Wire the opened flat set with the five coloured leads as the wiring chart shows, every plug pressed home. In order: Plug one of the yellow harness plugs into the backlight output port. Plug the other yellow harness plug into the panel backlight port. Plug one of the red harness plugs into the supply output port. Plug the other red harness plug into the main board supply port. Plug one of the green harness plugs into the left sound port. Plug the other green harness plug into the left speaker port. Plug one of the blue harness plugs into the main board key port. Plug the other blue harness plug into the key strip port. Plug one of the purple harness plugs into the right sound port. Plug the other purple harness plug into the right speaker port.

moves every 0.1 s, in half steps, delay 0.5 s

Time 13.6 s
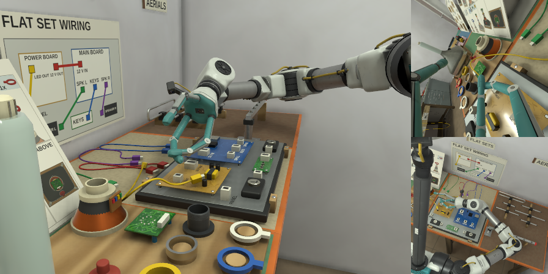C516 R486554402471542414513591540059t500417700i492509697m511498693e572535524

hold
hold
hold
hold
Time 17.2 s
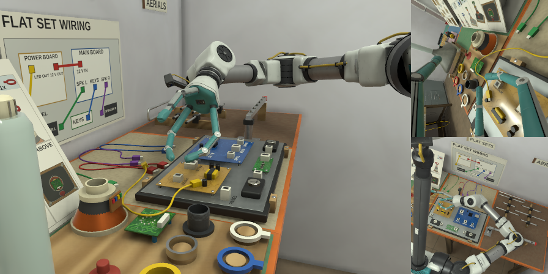C516 R487553401475557422527582551078t500403700i517510699m483510700e567524523

R506498475556532467500
R505502474557532469500
R505506474556532473500
R504514476554530477500
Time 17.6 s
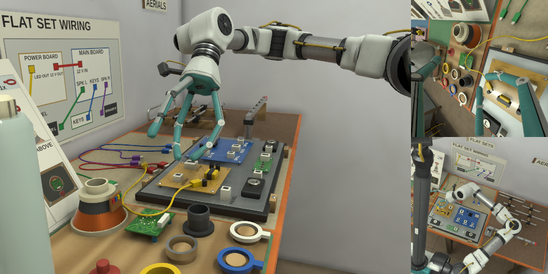C516 R490553400482581444551556565078t500403700i517510699m483510700e555502515

R504520478548528481500
R502516484534520488500
hold
hold
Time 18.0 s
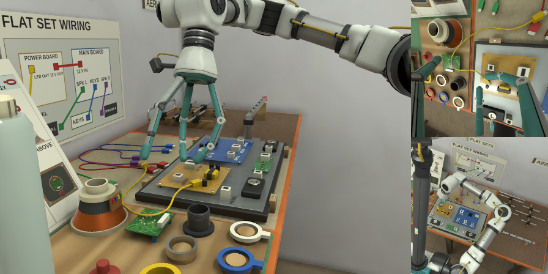C516 R491554399492596473570525567078t500403700i517510699m483510700e544483497

hold
hold
hold
R505518495500502498500
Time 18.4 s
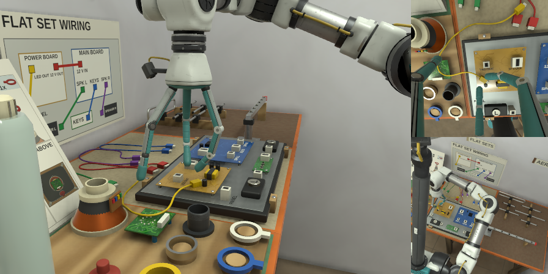C516 R492557397500600498580502560078t500403700i517510699m483510700e536475477

R508536492502504499500
R508544492
R506538493
R505526495
R503516497
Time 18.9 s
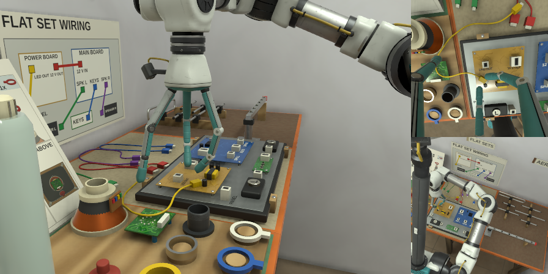C516 R492557397500600499581500559078t500403700i517510699m483510700e536474475

hold
hold
hold
hold
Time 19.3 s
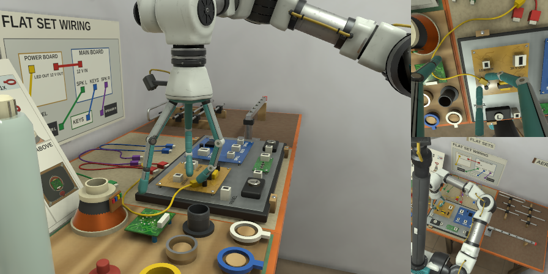C516 R493563397501600500582499558078t500403700i517510699m483510700e534476474

Ri490495500m509495500
hold
Ri493496500
Ri494496499m507497499
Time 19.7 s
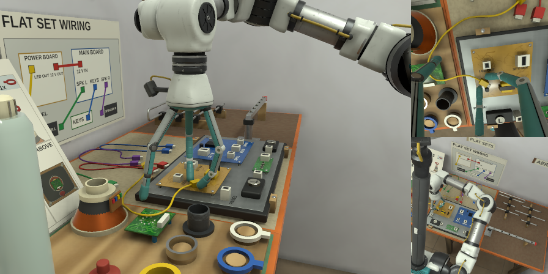C516 R493565397501600500582499557078t500403700i517510699m483510700e534477474

Ri490495499m510496498
Ri487495497m513496496
Ri484496496m516496495
Ri482497493m519497493
Ri481500493m520498493
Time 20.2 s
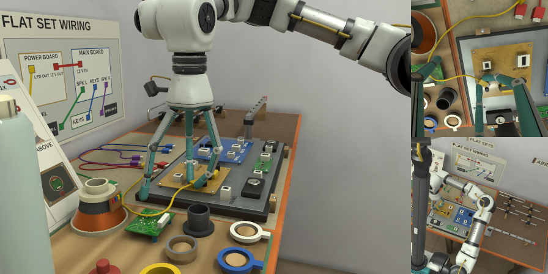C516 R493565397501600500582499557069t500403700i511506700m488506700e534477474

hold
hold
R502482499498498501500e504496507
R502468500493494502500e513490522
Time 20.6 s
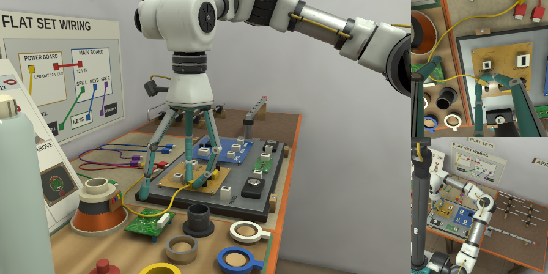C516 R493565397501600500582499557066t500403700i510503701m489504701e534477474

R501458502480488507500
R502458507468480512500
R501466511459476516500
R501470513456472520500
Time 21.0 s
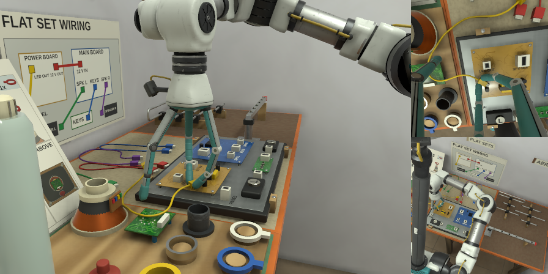C516 R493565397500600500582499557066t500403700i510504701m490504701e534477474

R498474514455472521500
R498478514456472526500
R496482515456474526500
R496484517456474528500
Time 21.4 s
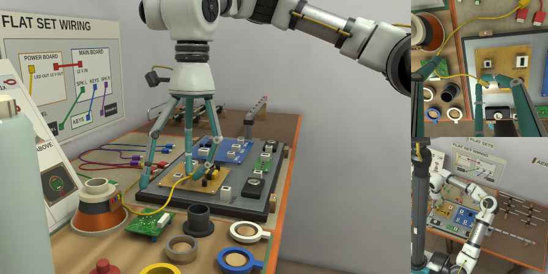C516 R493560396498600492579507562066t500403700i510504701m490504701e537476480

R493488519455474530500
R491492520457476532500
R488494522459478533500e565606575
R486496521458478535500e566610563
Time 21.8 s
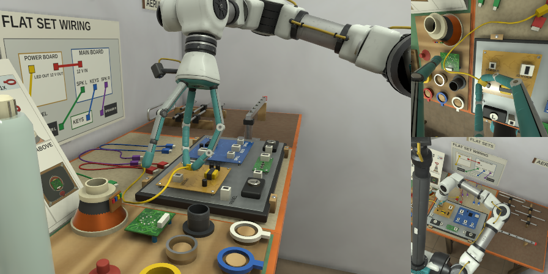C516 R492556397490594468566531568066t500403700i510505701m490504701e544485498

R486502523458480535500
R486508523459480537500
R486520521462484536500
R490528516464488534500
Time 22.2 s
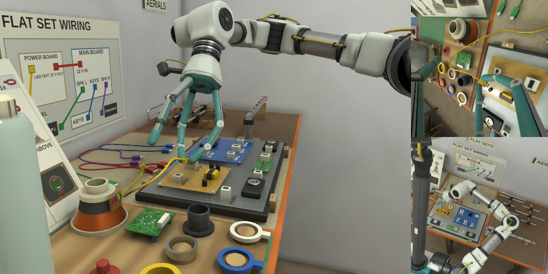C516 R490553399482581445550556566067t500403700i510505701m490504701e553499512

R493524511475492525500
hold
hold
hold
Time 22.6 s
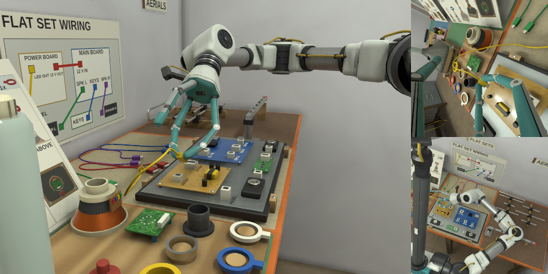C516 R488552401477563426530577556067t500403700i510506701m490504701e563516522

hold
hold
R500510498504496509500
R500518498506490518500
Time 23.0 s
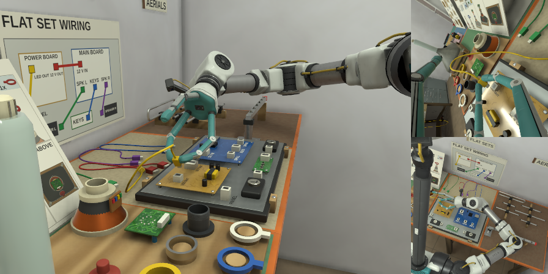C516 R486555403473547416515588544067t500403700i510506701m490504701e570531524

R500522498506490518500
R501518496
R501514494
R501510494
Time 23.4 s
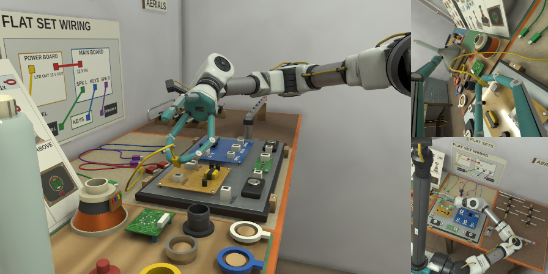C516 R486555403473546415514589544067t500403700i510506701m490504701e571532524

R502506499506500500500
R505502505513500497500
R506498508518500494500
R506498510520500493500
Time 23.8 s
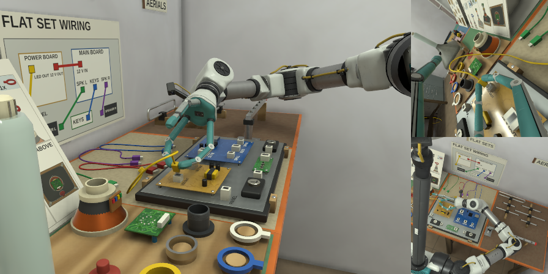C516 R486558403473546415505589546067t500403700i510506701m490504701e571535524

R506498510520500493500
R504500507520500493500
hold
hold
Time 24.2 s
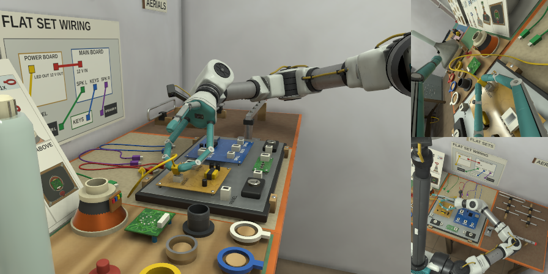C516 R486559403473548416505587548066t500403700i510505701m490502700e571534523

R502502500
hold
hold
hold
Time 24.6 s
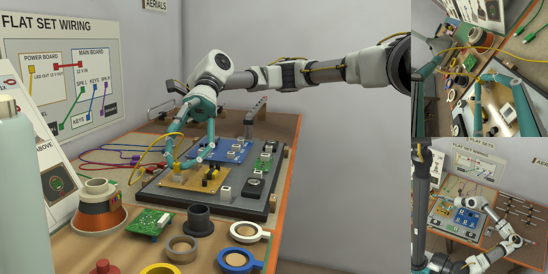C516 R487559405475557422508582557065t500403700i511504701m491501700e568528524

hold
hold
hold
R501502494
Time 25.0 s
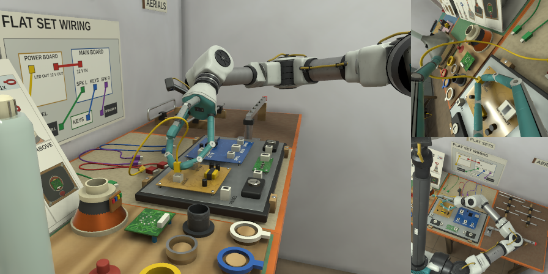C516 R487560406475560424508580560064t500403700i510504700m492501699e567526523

R502504492
hold
hold
hold
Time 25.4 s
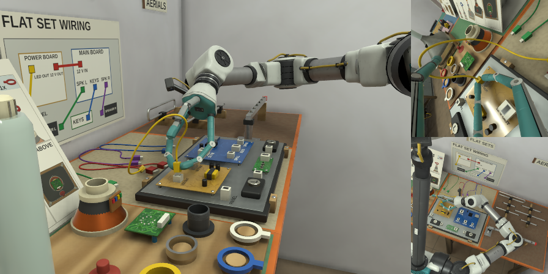C516 R487560406475560424508580560065t500403700i511505701m491500699e567526523

hold
Rt500501498i493499498m501508501
Rt500511502i489499497m501513501
Rt500524506i485498495m502517501
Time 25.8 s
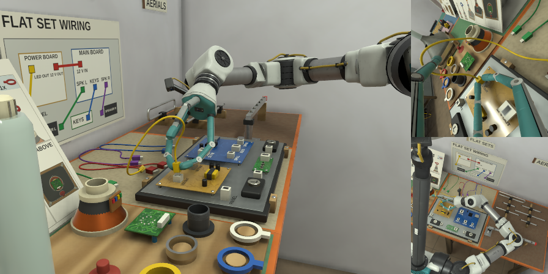C516 R487560405475560424508580560065t500403700i511505701m492500699e567526523

Rt500524505i482499495m506515500
Rt500524504i484502496m512506498
Rt500524502i491507499m516491495
Rt500524501i502512503
